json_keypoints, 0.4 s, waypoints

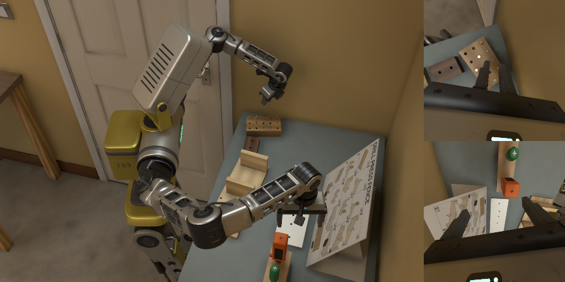R 469 -280 317, 0 0 -100, -100 0 0, 104. L 412 433 155, -26 27 -93, 72 70 0, 19. Base. Camera 302 -1019 1445, -6 69 -73, 100 4 -5
{"right": {"points": [469.0, -279.2, 436.9, 531.0, -279.6, 317.0, 407.5, -279.4, 316.8]}, "left": {"points": [443.5, 400.1, 265.7, 426.1, 446.4, 154.6, 398.2, 419.1, 154.5]}, "base": [0.0, 0.0, 0.000]}

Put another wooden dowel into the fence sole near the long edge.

{"right": {"points": [469.6, -279.7, 436.6, 531.5, -280.1, 316.7, 408.0, -279.9, 316.5]}, "left": {"points": [494.4, 407.5, 217.4, 477.8, 454.0, 106.3, 449.7, 427.1, 106.1]}}
